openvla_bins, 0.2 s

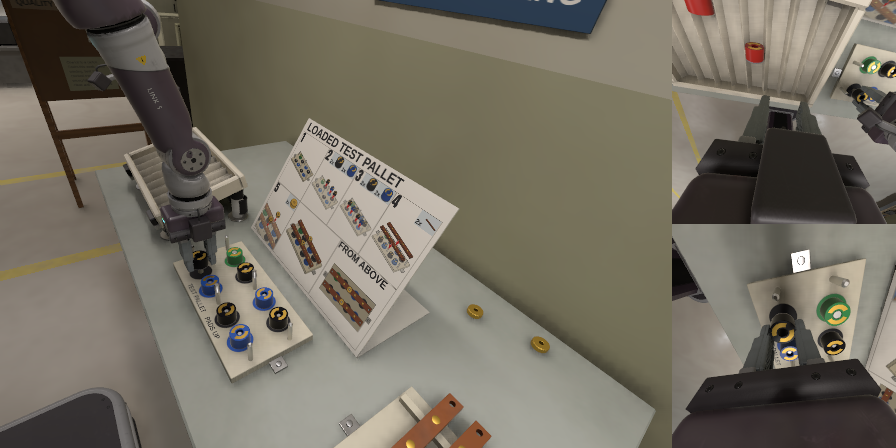R -264 69 652, -12 81 57, 80 -26 54, 32. L -366 -172 713, -10 81 57, 59 51 -62, 40. Base. Camera 514, 11 -81 -57

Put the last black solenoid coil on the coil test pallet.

128 130 130 128 128 128 59 128 128 128 128 128 128 109 128 128 128
